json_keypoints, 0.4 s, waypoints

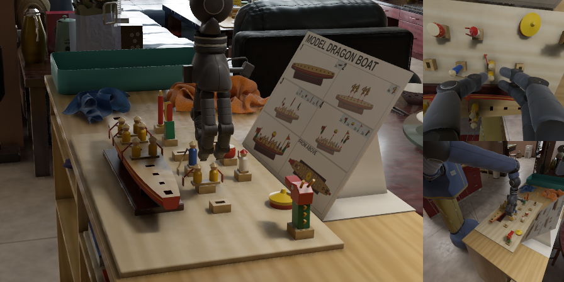R 792 -293 105, -3 -4 -100, -36 -93 5, 22, tips 0 -23 176, 15 22 178, -15 21 178. Camera 41 -1227 525, 60 73 -32, 78 -62 2
{"arm": {"points": [795.9, -288.4, 224.4, 799.5, -273.6, 103.6, 784.5, -312.3, 105.5], "thumb": [0.0, -22.6, 176.3], "index": [15.2, 21.5, 177.9], "middle": [-15.2, 21.3, 178.0]}}

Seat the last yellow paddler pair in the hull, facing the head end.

{"arm": {"points": [794.6, -287.4, 215.0, 799.1, -273.0, 94.2, 784.3, -311.2, 96.1], "thumb": [0.0, -22.0, 176.2], "index": [15.2, 21.2, 177.8], "middle": [-15.2, 20.5, 178.0]}}
